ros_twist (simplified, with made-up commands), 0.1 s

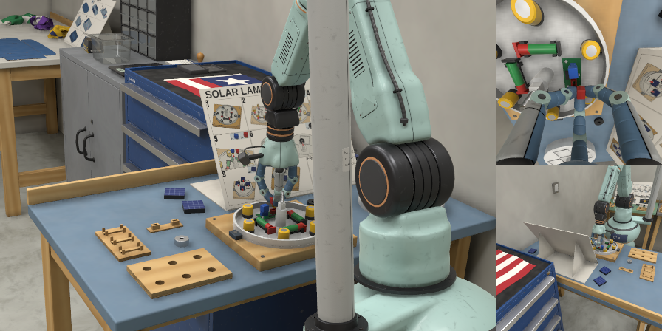R 391 -107 68, 5 -5 -100, 79 -61 7, 7, tips 0 -11 145, 12 9 146, -7 5 145. Base. Camera -664 842 655, 73 -60 -34, -62 -78 4

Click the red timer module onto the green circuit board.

twist: {linear: {x: -0.019, y: 0.004, z: -0.024}, angular: {x: 0.02, y: -0.09, z: 0.09}}
gripper: {position: 0.000}
thumb: {thumb_x: 0.000, thumb_y: 0.000, thumb_z: 0.000}
index: {index_x: 0.000, index_y: 0.000, index_z: 0.000}
middle: {middle_x: 0.000, middle_y: 0.000, middle_z: 0.000}
cmd_vel: {linear: {x: 0.000, y: 0.000}, angular: {z: 0.00}}
